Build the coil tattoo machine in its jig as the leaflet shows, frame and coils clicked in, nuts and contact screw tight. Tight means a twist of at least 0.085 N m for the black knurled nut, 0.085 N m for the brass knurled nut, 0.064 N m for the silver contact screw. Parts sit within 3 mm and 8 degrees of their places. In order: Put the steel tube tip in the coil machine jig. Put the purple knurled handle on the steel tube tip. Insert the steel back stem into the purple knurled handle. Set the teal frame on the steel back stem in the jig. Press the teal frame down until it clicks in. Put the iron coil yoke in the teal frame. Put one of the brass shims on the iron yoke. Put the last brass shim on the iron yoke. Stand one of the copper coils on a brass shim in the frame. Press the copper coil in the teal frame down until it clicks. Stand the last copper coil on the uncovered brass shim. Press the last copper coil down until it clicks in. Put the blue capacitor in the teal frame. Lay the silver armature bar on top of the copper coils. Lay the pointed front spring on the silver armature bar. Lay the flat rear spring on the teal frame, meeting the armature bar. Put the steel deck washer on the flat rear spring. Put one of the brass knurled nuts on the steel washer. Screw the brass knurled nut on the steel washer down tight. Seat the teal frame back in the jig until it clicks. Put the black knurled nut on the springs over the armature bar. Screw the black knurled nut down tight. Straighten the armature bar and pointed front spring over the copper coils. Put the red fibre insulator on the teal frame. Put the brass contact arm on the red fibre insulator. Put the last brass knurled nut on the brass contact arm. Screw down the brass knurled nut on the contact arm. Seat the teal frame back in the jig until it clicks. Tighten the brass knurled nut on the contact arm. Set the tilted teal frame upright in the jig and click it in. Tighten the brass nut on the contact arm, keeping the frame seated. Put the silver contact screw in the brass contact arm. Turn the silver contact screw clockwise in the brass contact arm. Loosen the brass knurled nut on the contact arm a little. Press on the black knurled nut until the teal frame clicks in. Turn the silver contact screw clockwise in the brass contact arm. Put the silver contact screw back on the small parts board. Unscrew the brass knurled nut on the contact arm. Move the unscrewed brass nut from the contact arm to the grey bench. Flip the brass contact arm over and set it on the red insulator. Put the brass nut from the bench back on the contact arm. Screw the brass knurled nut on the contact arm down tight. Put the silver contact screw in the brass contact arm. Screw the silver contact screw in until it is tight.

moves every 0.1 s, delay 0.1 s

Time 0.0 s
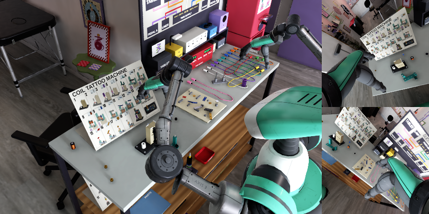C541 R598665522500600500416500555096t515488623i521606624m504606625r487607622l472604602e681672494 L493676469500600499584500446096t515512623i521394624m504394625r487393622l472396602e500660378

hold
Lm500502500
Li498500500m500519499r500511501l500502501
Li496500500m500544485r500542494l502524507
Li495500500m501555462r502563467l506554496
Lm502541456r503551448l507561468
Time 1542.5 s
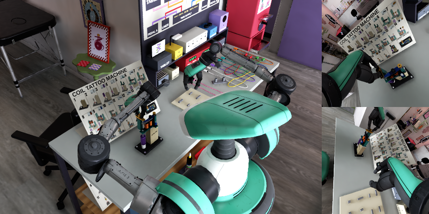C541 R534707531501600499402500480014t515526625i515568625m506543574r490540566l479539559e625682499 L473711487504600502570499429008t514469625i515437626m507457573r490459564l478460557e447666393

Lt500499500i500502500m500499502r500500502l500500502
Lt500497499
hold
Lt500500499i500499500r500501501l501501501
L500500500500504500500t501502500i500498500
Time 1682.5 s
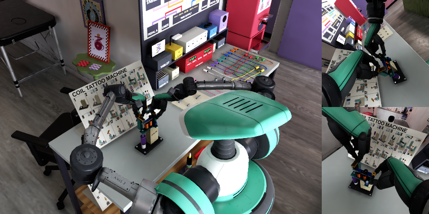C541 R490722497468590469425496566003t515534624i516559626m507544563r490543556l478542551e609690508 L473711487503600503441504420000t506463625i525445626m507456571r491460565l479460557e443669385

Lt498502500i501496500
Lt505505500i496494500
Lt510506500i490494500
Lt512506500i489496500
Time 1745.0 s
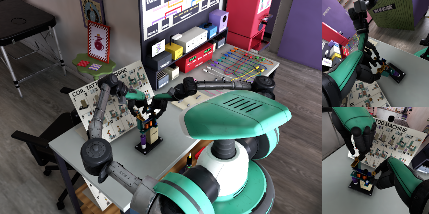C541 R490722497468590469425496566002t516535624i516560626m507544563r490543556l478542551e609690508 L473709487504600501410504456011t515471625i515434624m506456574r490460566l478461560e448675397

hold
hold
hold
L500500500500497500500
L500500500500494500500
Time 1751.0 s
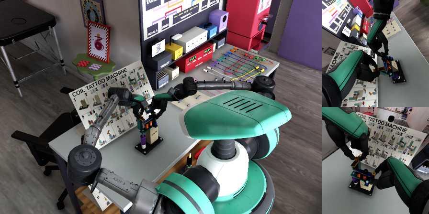C541 R490722497468590469425496566003t515535624i516560626m507544563r490543556l478542551e609690508 L473712486501600503456503410002t515463624i516437624m507455563r490458556l478458551e442666382

hold
Lt501494498
Lt500497499i500501500
Lt500501500i500499500
Lt500501500
Li500499500
hold
Li500501500
Li500503500
Lt500501500i500502500
L501499501
hold
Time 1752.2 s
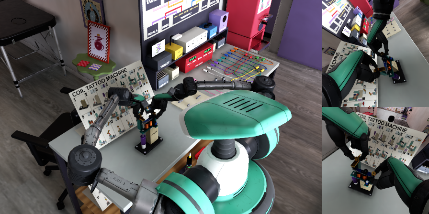C541 R490722497468590469425496566003t516535624i516560626m507544563r490543556l478542551e609690508 L473712486501600503456503410005t515466624i516438624m507455562r490457556l478458551e442666382

L501499501t501501500
Lt501500499
hold
hold
hold
Lt500498500
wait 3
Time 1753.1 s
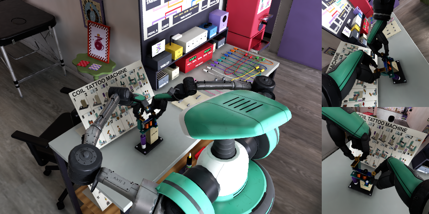C541 R490722497468590469425496566003t516535624i516560626m507544563r490543556l478542551e609690508 L474712487501600503456503410007t515467624i516437624m507455562r490457556l478458551e443666383

Lt500499500i500499500
hold
hold
Lt500500499
hold
hold
hold
hold
hold
Lt500500501
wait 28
Lt500497500i500502500
Lt500506500i500496500m500500502r500501502l500501501
Lt500510500i500494501m500503504r500502506l501503503
Lt500511500i499493501m500501505r500501505l501502505
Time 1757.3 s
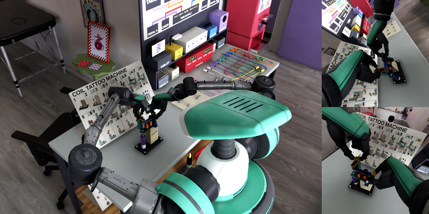C541 R490722497468590469425496566003t516535624i516560626m507544563r490543556l478542551e609690508 L474712487501600503456503410008t515468624i516437624m507455563r490458556l478459551e443666383

Lt500506500i499495501m500502508
Lt500502500m500500506r500500502l500500502
Lm500500502r500500502l500500502
Lm500500502
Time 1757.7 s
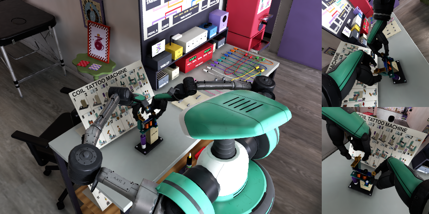C541 R490722497468590469425496566003t516535624i516560626m507544563r490543556l478542551e609690508 L474712487501600503456503410020t515478624i515429625m507457571r490459562l478461556e443666383

Lm500500502r500500502l501500502
Lr500500502
Lm500499502r500500502l501500502
hold
Lt500496500i500504500r500501501
Lt500495500i500505500l500500501
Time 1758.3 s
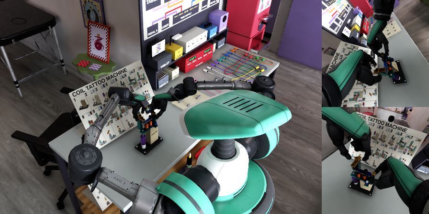C541 R490722497468590469425496566003t516535624i516560626m507544563r490543556l478542551e609690508 L474712487501600503456503410021t515478624i515429625m507457574r490459565l479461559e443666383

Lt500495500i500505500
Lt501494499i501506499
Lt500500499i500501500
Lt500495499i501505499
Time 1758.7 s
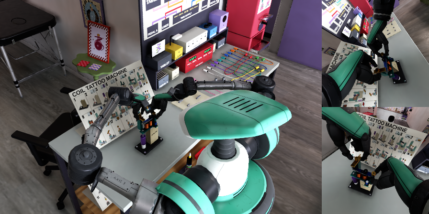C541 R490722497468590469425496566003t516535624i516560626m507544563r490543556l478542551e609690508 L474712487501600503456503410011t515471624i515436625m507456574r490460566l479461560e443666383

L500500499500500499500t501486496i502514495m500500497r500500498l500500498
L499500499t502477492i504523491r500500497l501500497
Lt500505502i499494502m499500501r500500501l501500500
Lt499508503i498491503l500500502
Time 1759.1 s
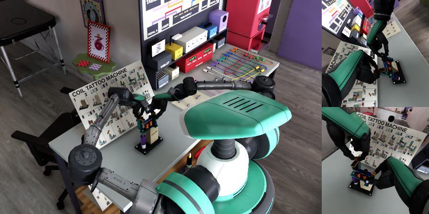C541 R490722497468590469425496566003t516535624i516560626m507544563r490543556l478542551e609690508 L474712487502600503456504410001t516465622i517442623m507456572r490460564l479461558e442667383

Lt499509502i497490502m500500502r500500502l500500502
Lt500504501i499496501
Lt500500499i500500499
Lt500496500i500503500
Lt500493500i501507500
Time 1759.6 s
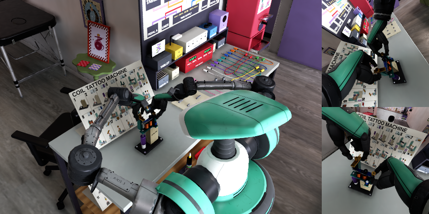C541 R490722497468590469425496566003t516535624i516560626m507544563r490543556l478542551e609690508 L473712487502600503456504410014t515473625i515433626m506456574r490460566l479461560e442667383

Lt500495500i500505500
Lt500494500i501507500
Lt500495500i501506500
Lt500497500i501504500
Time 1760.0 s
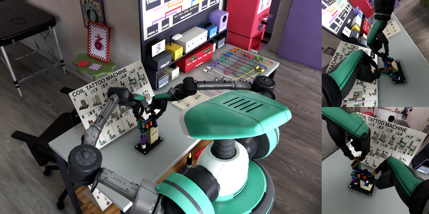C541 R490722497468590469425496566003t516535624i516560626m507544563r490543556l478542551e609690508 L473712487502600503456504410004t515467625i516440626m507456574r490460566l479461560e442667383

Lt500496498i500505498m500500499l500500499
L499500499t501491496i501509496m500500497r500500497l500500498
Ll501500497
Lt501490498i502510497m500500497r500500497
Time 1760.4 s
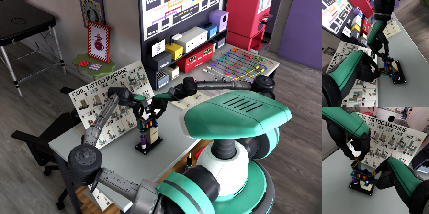C541 R490722497468590469425496566003t516535624i516560626m507544563r490543556l478542551e609690508 L473712487502600503456504410002t515466624i516441626m507456573r490460565l479461559e442667383

L500499499t500491498m500500497r500500497l501499497
Lm500500497
Lm500500497r500500497l500500498
Lm500500497r500499497l500500498
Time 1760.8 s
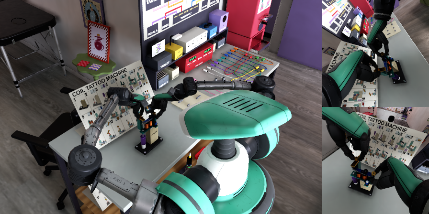C541 R490722497468590469425496566003t516535624i516560626m507544563r490543556l478542551e609690508 L473712487502600503456504410002t515465624i516441626m507456569r490460561l479460555e442667383

hold
Lm500500497r500499497l500499498
hold
Lm500500497r500499498l500499498
Lt501485495i502517494m500499499r500498499l500499499
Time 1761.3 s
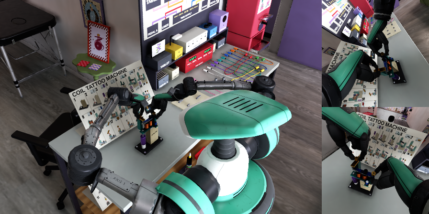C541 R490722497468590469425496566003t516535624i516560626m507544563r490543556l478542551e609690508 L473712487502600503456504410002t515465624i516441626m507456565r490459557l478460552e442667383

Lt503471487i505530485r500499501l500499501
Lt506459476i509542473r500499501l500500501
Lt506458475i510542472r500499500
Lt506459476m500500499l500500499
Lr499500498
